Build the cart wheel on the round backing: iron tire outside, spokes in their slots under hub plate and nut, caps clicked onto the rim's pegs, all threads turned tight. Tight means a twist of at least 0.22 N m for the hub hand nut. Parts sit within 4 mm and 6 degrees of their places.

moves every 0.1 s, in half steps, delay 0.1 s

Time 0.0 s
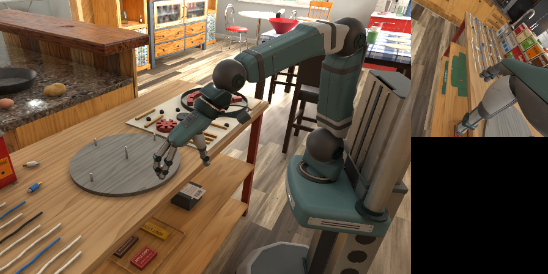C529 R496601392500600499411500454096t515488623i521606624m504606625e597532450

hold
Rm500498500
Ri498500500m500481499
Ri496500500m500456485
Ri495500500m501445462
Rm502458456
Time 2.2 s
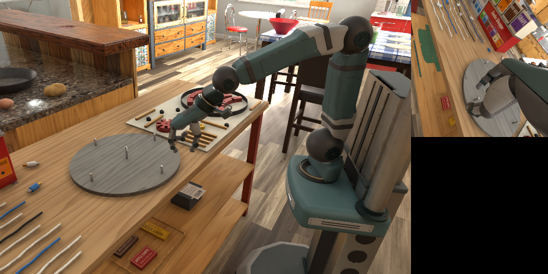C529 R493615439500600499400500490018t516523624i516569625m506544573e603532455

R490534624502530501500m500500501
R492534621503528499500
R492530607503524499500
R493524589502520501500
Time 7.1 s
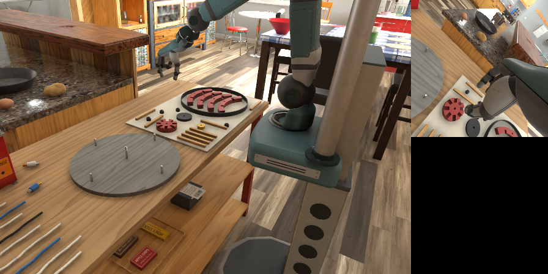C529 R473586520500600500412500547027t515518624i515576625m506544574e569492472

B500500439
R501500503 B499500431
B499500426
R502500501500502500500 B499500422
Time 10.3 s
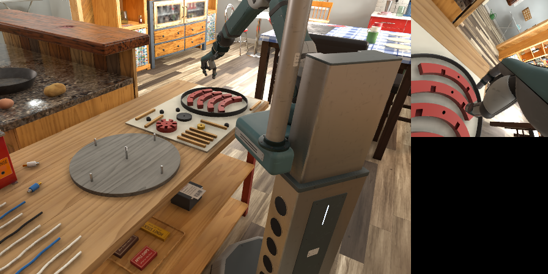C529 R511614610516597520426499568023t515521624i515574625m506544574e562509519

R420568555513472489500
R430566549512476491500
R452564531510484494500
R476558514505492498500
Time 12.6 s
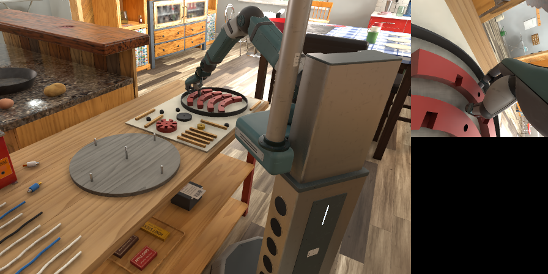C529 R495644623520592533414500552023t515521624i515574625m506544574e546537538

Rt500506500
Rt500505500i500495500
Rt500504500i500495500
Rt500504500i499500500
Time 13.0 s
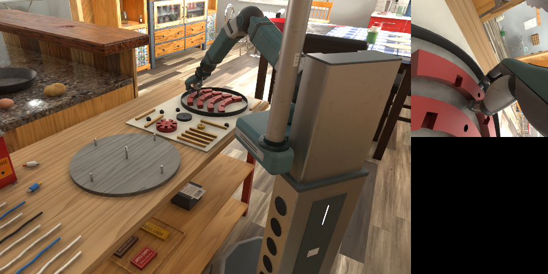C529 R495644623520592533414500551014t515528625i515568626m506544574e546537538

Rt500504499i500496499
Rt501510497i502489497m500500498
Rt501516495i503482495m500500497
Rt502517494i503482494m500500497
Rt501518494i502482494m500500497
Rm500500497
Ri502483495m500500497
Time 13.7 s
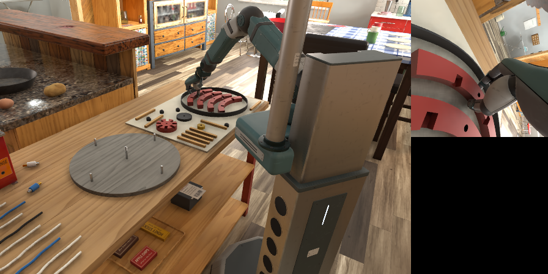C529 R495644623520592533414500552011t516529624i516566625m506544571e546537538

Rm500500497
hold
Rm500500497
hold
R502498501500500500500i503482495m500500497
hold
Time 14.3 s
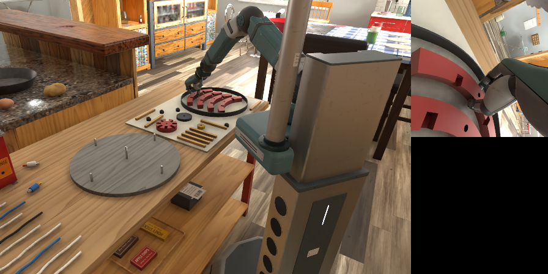C529 R495644623520592533414500552011t515529624i515567625m507544565e546537538

hold
Rm500501499
hold
R500496500
R500480500
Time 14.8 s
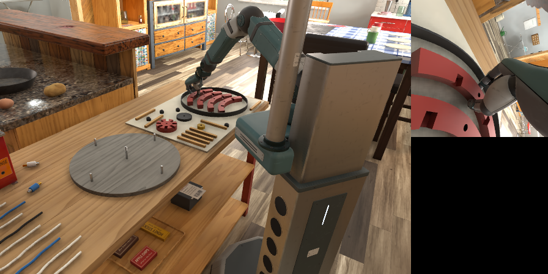C529 R495644623520592533414500552011t515530624i515567625m507545563e547537538

R500460500
R500436496497502501500
R497420489492506502500
R490422467480516507500
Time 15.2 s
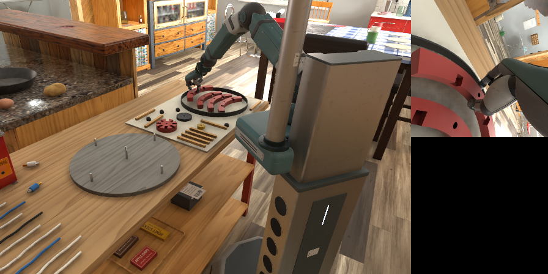C529 R495637623520593532415500552011t515529624i515567625m507545563e548532535

R486438447468528512500
R481456435461536513500
R480466432460540510500
R480472432459540508500
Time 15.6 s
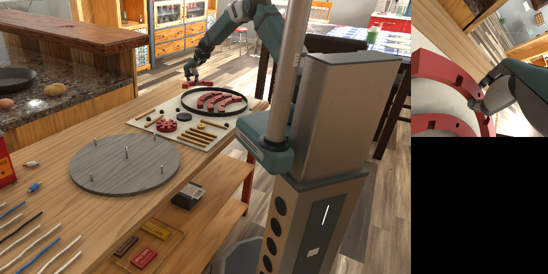C529 R492624612516598510425506566011t515530624i515567625m507545563e549523529

R479474430460542506500
R479480430461544504500
R478488427463546501500
R478500427465546497500
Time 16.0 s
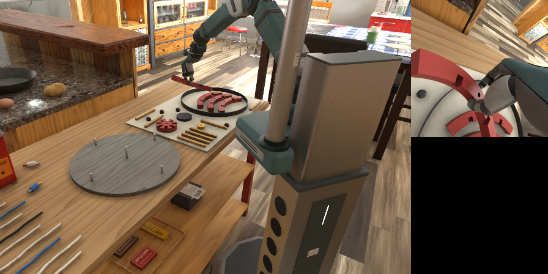C529 R487618597509597478447523582011t515530624i515567625m507545563e548519524

R476510426466546495500
R477514424470548493500
R478516422472548489500
R479516421474548486500
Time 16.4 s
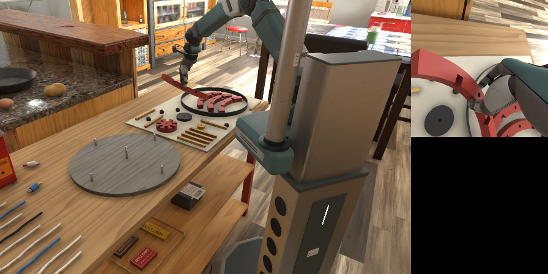C529 R482619580500589454477545586011t515530624i515567625m507545563e545519521

R478516420476548482500
R476514419477548479500
R475512416481548476500
R476510414485548474500
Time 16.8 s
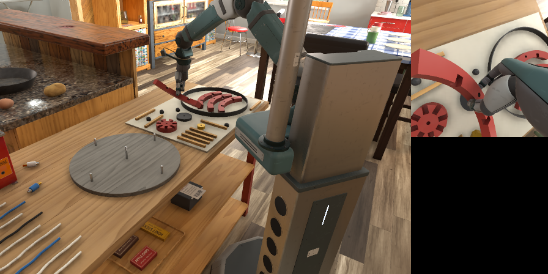C529 R477622562491579440513561578011t515530624i515567625m507545563e539521518

R476508414487548470500
R477508412491546466500
R475508412495544463500
R473506411500542462500
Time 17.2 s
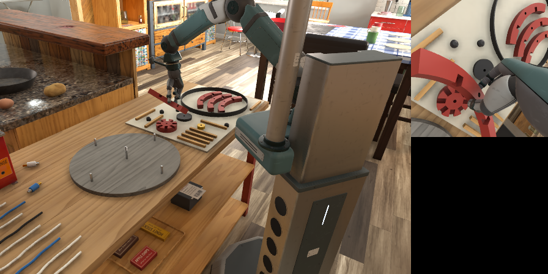C529 R472625543486576437551560561011t515530624i515567625m507545563e532524512

R475504412506540460500
R475502412510538460500
R473502411516536458500
R472502412520534459500
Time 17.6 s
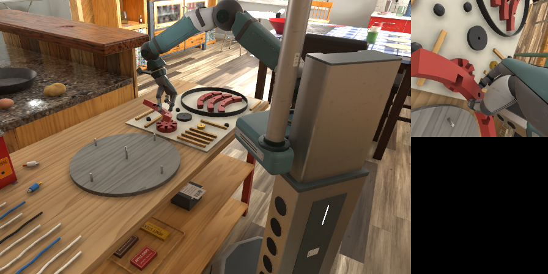C529 R466626524490582443582539543011t515530624i515567625m507545563e522530505

R473504415522530460500
R480516428523522465500
R484528446519516474500
R492532473510510485500
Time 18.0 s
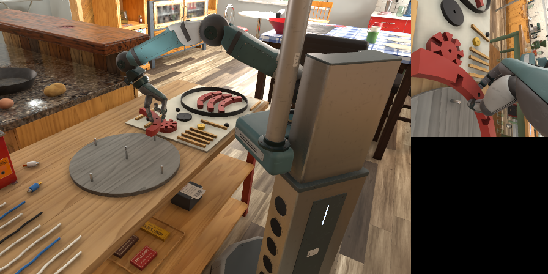C529 R461627506504591458596508527011t515530624i515567625m507545563e512542495

R498530495
R502520505
R502510505499500502500
hold
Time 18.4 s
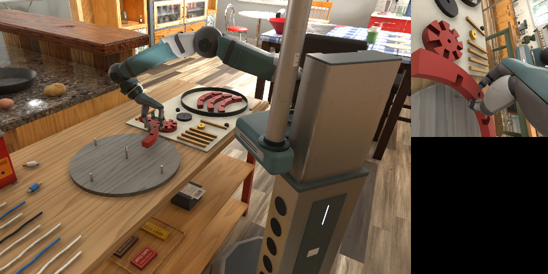C529 R460634503509592463597500523011t515530624i515567625m507545563e508549493

Rt502517495
hold
hold
R498504499501500498500
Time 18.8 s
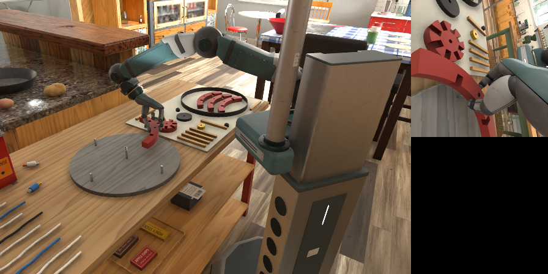C529 R460634503509592463597500523011t515529624i515567625m507545563e508549493

R496508498502502496500
R497510501
R500512500
R502516501
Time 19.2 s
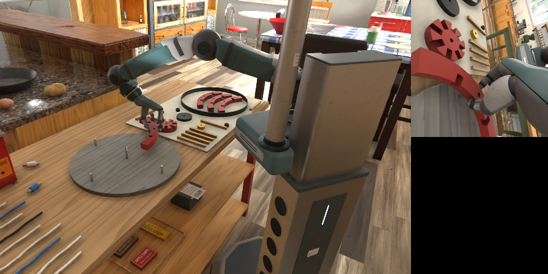C529 R460636503510592463597498522011t516529624i515566625m507545563e507551493

R500522500
R500524500
R500524500
R500518500
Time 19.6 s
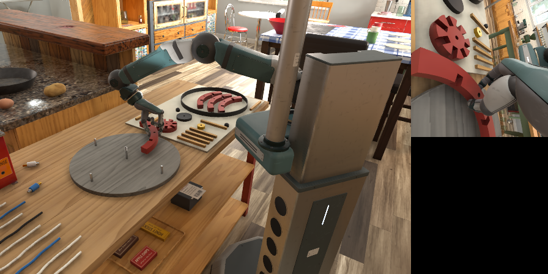C529 R460640503510592463597498522011t516529624i515566625m507545563e506554493

R500514500
hold
R502502501
hold
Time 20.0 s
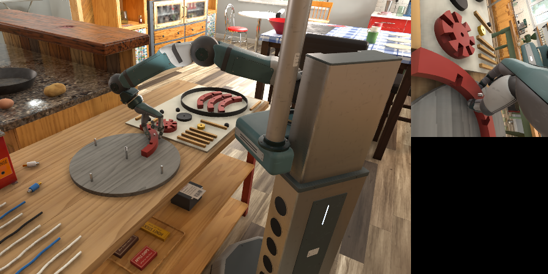C529 R460643503510592463597498522011t516529624i515566625m507545563e506556493

hold
Rt501513497i502486496
R500500500t500504499i500495499
Rt500499500i500501500
Rt500497500i500503500
Rt500495500i500505500
Rt500490500i500509500m500499505
Rt500492500i500506500m500498507
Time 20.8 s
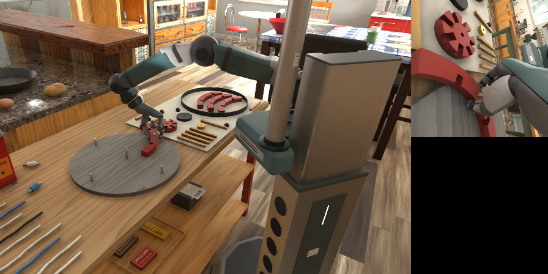C529 R460643503510592463597499522016t515526624i515570625m507545563e506556493

Rm500498508
Rm500500506
Rm500501504
hold
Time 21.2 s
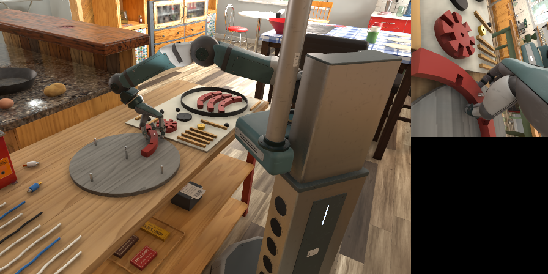C529 R460643503510592463597499522026t515518624i515576625m507543571e506556493

Rm500500502
hold
hold
R500480500
R500460500499498502500
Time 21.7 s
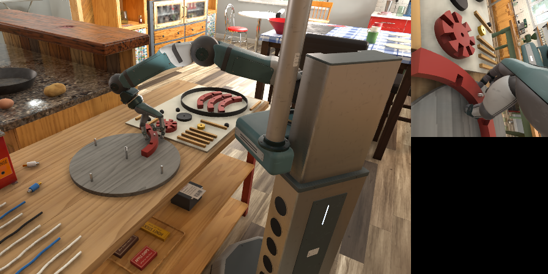C529 R460643503510592463597498522026t515518624i515576625m507543574e506556493

R499442497493492508500
R498438495487482516500t500506500i500494500
R496454491479468527500t500512500i500488500
R495476488474456536500t500512500i501488500
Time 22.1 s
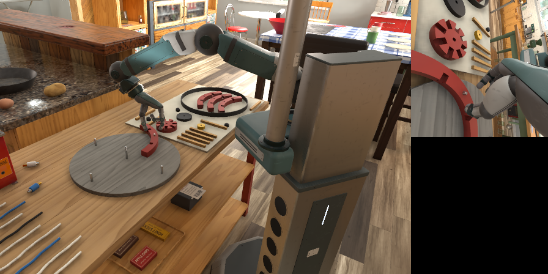C529 R459631502506591458595508531022t515521624i515573626m507543574e509547493

R493492487474448540500t500502500i500498500
R491498486476446540500t500505499i501494499m500500499
R492500485481444540500t500503500i500497500m499500500
R491500484484442539500i500496500
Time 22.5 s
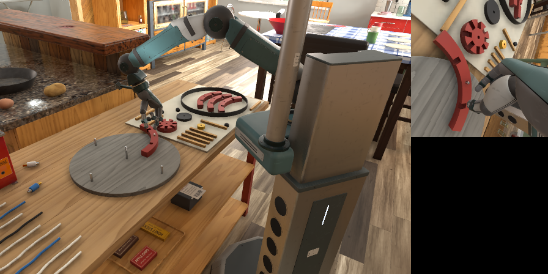C529 R457630498500582443570540559009t515529624i516564625m507543574e515533491

R491500484486440538500t500501500i500498500
R490500485490438535500t500508498i501490497m500500498
R488500484494438536500t500503499i500496499m500501500
R489498483497438535500t501507498i501493498m500500498
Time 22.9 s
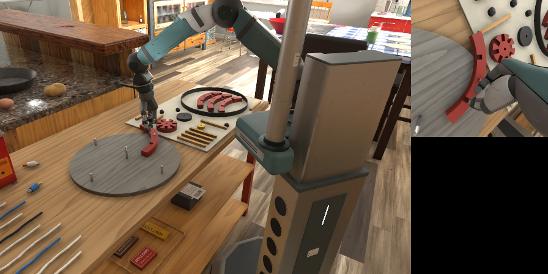C529 R455630495506577437526560576000t515535623i516557624m506543573e521524489

R490498481500438534500t500497501i499506501m500500501
R490498481503436531500
R489498483508436532500i499506502
R491498484511436531500
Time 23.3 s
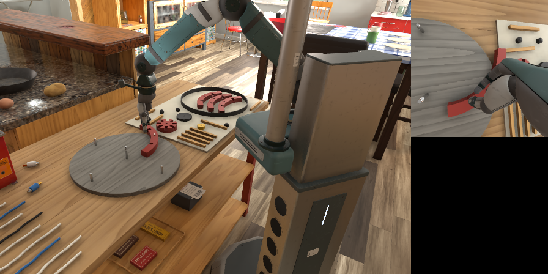C529 R453630491516581443474559577003t516534624i516560625m506543574e526518486

R492496482513438530500
R492498477516438529500
R492498477519438528500
R494498478523438528500
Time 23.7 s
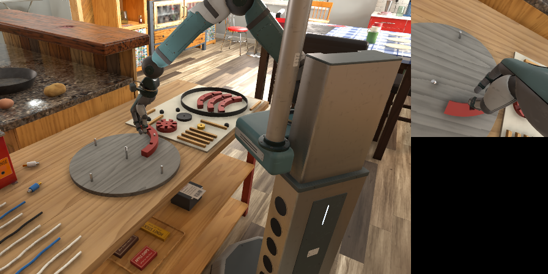C529 R451630488520590460431541560005t515533624i516561626m506543574e530514484

R494498478525438529500
R494502478528440529500
R494506477530442528500
R494514477531446526500
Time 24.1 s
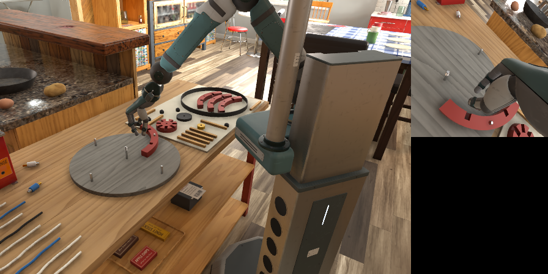C529 R450630485512598486405515527005t515533624i516561626m506543574e533511481

R496532482524460520500
R499550488514478512500
R498550495506490506500
R501538498
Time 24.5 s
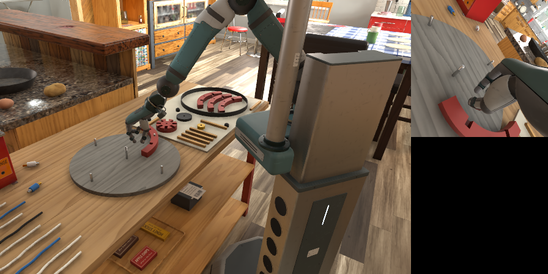C529 R448638482501600503400501504005t515533624i516561626m506543574e530513479

R509518496
R520506493
R531500489499500502500
R541500488497502501500
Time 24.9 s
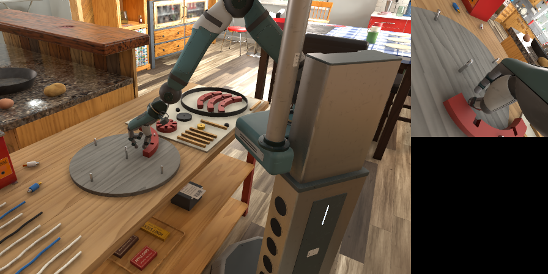C529 R451641481500600504400500503004t515533624i516561626m506543574e528515479

R549500490t500499501
R555500495496504500500t500498501
R550500500496506500500
R539500503t500497501
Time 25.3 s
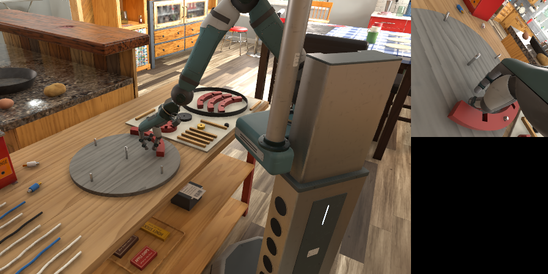C529 R461641479500600501400500505003t515534624i516561626m506543574e532512478

R528500506498504499500
R519500506t500497500
R514500503
R510500503500502500500
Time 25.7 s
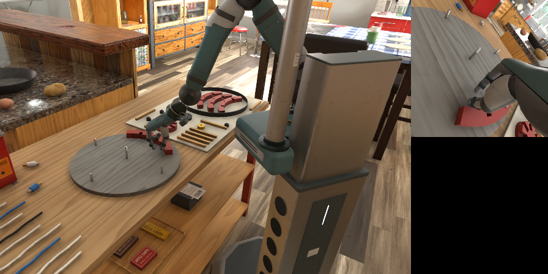C529 R467641480500600500400500508005t515533625i516561626m506543574e534510478

R505500503
R504500502
hold
Rt500501500
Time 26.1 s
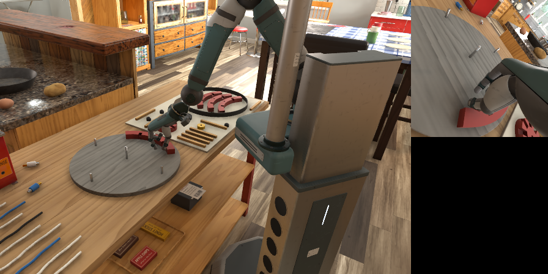C529 R468641481500600500400500509006t515531624i516561626m506543574e535509479

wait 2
R496500498
R493496496
R494482499
R492470502
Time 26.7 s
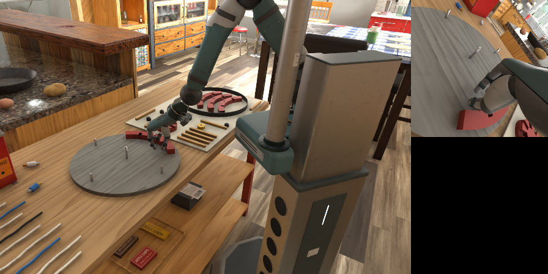C529 R467641480500600500400500508005t515532624i516561626m506543574e535509478

R475472516500504500500
R449482531500508500500
R424492548498510499500
R410498558498512499500
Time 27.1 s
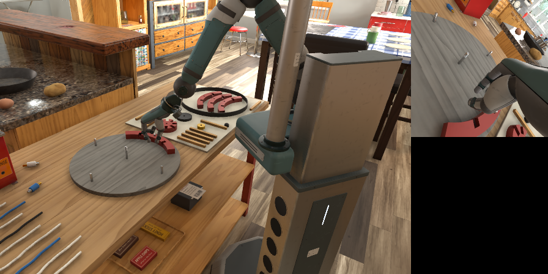C529 R459636485500600500401500512005t515532624i516561626m506543574e536508479

R409500560499512502500
R418502556499510502500
R438510544499508502500
R459518530
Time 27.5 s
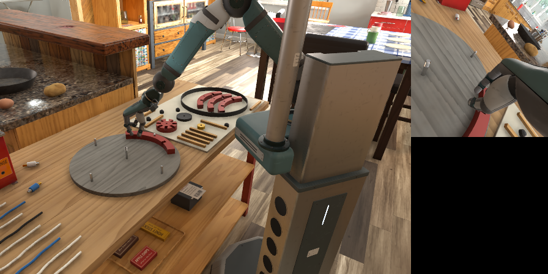C529 R441636496500600498402501520005t515532624i516561626m506543574e528516484

R480524516
R493524505
R500516504
R501506507500500500500
